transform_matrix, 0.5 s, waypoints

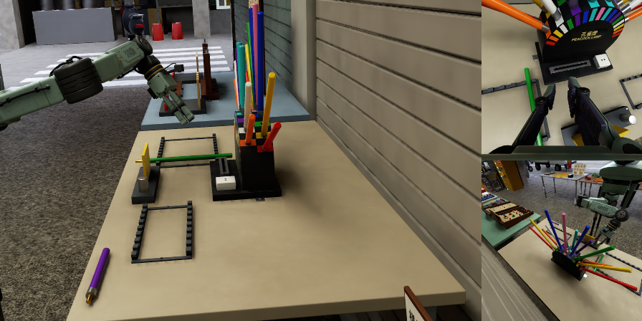R 781 109 974, 54 -28 -79, -29 -95 13, 22. Base. Camera 807 -1559 1351, 7 95 -30, 99 -9 -4
matrix: 0.789 -0.286 0.544 0.781 -0.154 -0.949 -0.276 0.109 0.595 0.134 -0.792 0.974; gripper: 0.022
base: 0.000 0.000 0.000

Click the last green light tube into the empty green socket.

matrix: 0.999 -0.021 0.041 0.720 -0.020 -1.000 -0.016 0.181 0.042 0.016 -0.999 0.877; gripper: 0.021
